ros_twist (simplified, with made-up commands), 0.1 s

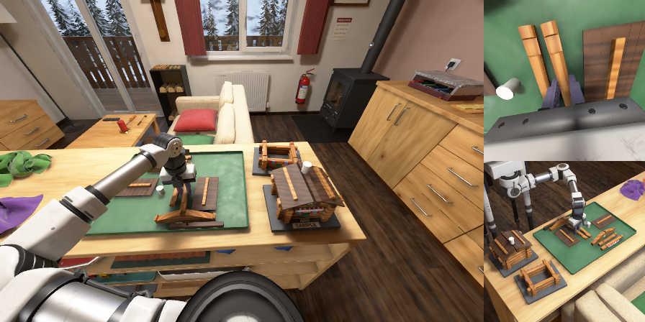R 647 213 19, 0 0 -100, 12 -99 0, 19. Base. Camera 254 -1 530, 74 -1 -67, -2 -100 0

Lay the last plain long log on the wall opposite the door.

twist: {linear: {x: 0.054, y: -0.088, z: 0.122}, angular: {x: -0.02, y: 0.01, z: 0.13}}
gripper: {position: 0.011}
cmd_vel: {linear: {x: 0.000, y: 0.000}, angular: {z: 0.00}}
